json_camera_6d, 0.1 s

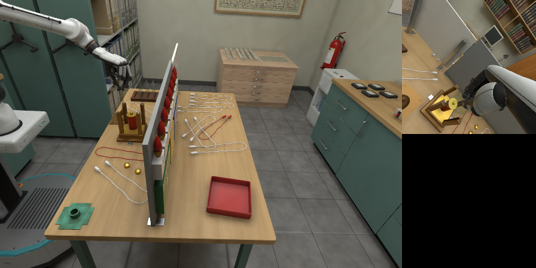R -393 -232 1139, 6 91 42, 98 -13 15, 0, tips 21 56 176, 33 77 178, 8 76 178, -14 61 79, -31 59 72. Base. Camera 753, 6 -82 -57
{"arm": {"position": [-0.393, -0.232, 1.139], "rotation": [-0.191, -0.402, 0.896, 0.980, -0.132, 0.149], "gripper": 0.000, "thumb": [0.021, 0.056, 0.176], "index": [0.033, 0.077, 0.178], "middle": [0.008, 0.076, 0.178], "ring": [-0.014, 0.061, 0.079], "little": [-0.031, 0.059, 0.072]}, "base": [0.000, 0.000, 0.000]}

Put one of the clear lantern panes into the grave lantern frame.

{"arm": {"position": [-0.387, -0.231, 1.137], "rotation": [-0.127, -0.450, 0.884, 0.991, -0.099, 0.091], "gripper": 0.000, "thumb": [0.022, 0.071, 0.172], "index": [0.032, 0.069, 0.175], "middle": [0.008, 0.069, 0.175], "ring": [-0.014, 0.062, 0.079], "little": [-0.031, 0.059, 0.072]}, "base": [0.000, 0.000, 0.000]}
